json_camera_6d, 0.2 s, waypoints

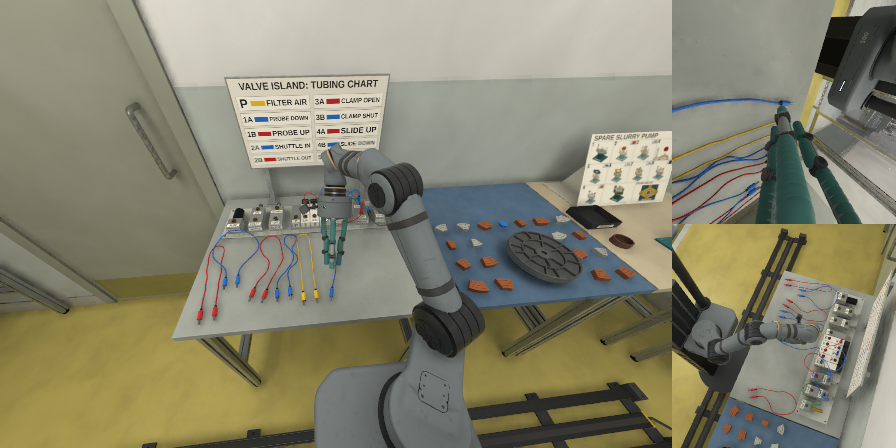R -11 114 678, -4 99 16, 83 12 -54, 28. Base. Head -5 44. Camera 634, 0 -72 -69
{"arm": {"position": [-0.011, 0.114, 0.678], "rotation": [0.550, -0.113, 0.827, 0.834, 0.121, -0.538], "gripper": 0.028}, "base": [0.000, 0.000, 0.000], "head": [-0.086, 0.767]}

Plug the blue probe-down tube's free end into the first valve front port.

{"arm": {"position": [-0.011, 0.141, 0.674], "rotation": [0.555, 0.008, 0.832, 0.830, 0.055, -0.555], "gripper": 0.028}, "base": [0.000, 0.000, 0.000], "head": [-0.086, 0.767]}
